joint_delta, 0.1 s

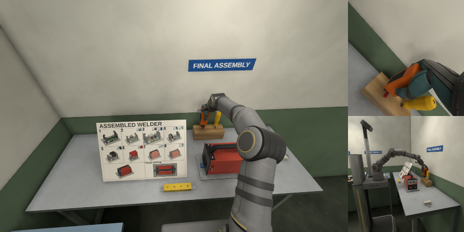R joints 29 44 33 70 -26 35 3, 660 -68 171, 2 -1 -100, 100 2 2, 36, tips 13 16 104, 18 65 105, 3 65 105. Torso joints 583. Base. Camera 25 153 715, 77 -5 -64, -7 -100 0

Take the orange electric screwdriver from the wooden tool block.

R501489506488506521495485t502529491i500487498m500485496 B500500500
